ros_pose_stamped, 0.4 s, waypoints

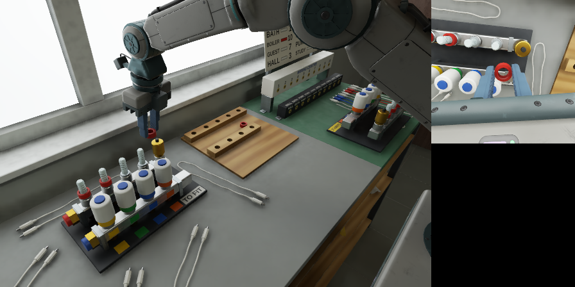R 717 205 202, 14 3 -99, 23 -97 0, 27. Base. Camera 189 502 571, 57 -58 -58, -71 -70 0
pose: {position: {x: 0.7171, y: 0.2048, z: 0.2025}, orientation: {x: -0.991, y: -0.114, z: -0.073, w: 0.008}}
gripper: {position: 0.0266}
base: {forward: 0.0000, left: 0.0000, turn_left: 0.000}

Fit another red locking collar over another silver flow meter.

pose: {position: {x: 0.7441, y: 0.2777, z: 0.1740}, orientation: {x: -0.987, y: -0.141, z: -0.077, w: 0.013}}
gripper: {position: 0.0237}
base: {forward: 0.0001, left: 0.0000, turn_left: 0.000}
